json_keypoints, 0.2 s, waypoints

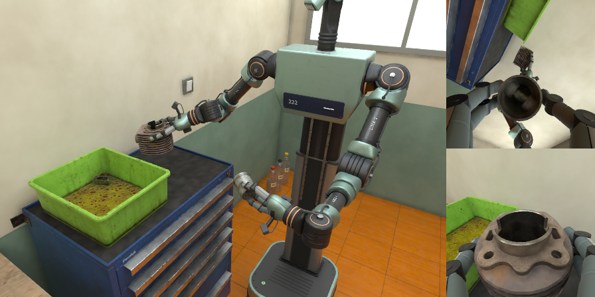R 442 -508 1159, 47 -79 -38, -86 -52 1, 111, tips 0 -62 147, 12 67 146, -12 67 146. L 542 -40 1115, -22 -97 0, 47 -11 88, 45, tips 0 32 144, 12 -30 146, -12 -31 146. Camera 1225 307 1651, -75 -48 -46, -54 84 1
{"right": {"points": [385.5, -412.3, 1205.1, 498.6, -473.7, 1158.5, 385.9, -541.4, 1159.8], "thumb": [0.0, -61.7, 147.4], "index": [11.5, 66.7, 146.4], "middle": [-11.5, 67.1, 146.4]}, "left": {"points": [569.3, 76.9, 1115.1, 557.6, -43.5, 1143.6, 527.3, -36.6, 1086.7], "thumb": [0.0, 31.6, 144.3], "index": [11.5, -29.7, 145.5], "middle": [-11.5, -31.0, 145.8]}}

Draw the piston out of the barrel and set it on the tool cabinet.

{"right": {"points": [384.2, -413.2, 1161.9, 489.8, -481.0, 1116.5, 388.6, -539.4, 1118.5], "thumb": [0.0, -8.9, 142.7], "index": [11.5, 18.3, 146.2], "middle": [-11.5, 18.0, 146.5]}, "left": {"points": [552.0, 74.1, 1098.2, 542.0, -45.1, 1125.1, 513.2, -41.4, 1084.0], "thumb": [0.0, -14.0, 121.8], "index": [11.5, 8.1, 128.7], "middle": [-11.5, 8.4, 129.3]}}
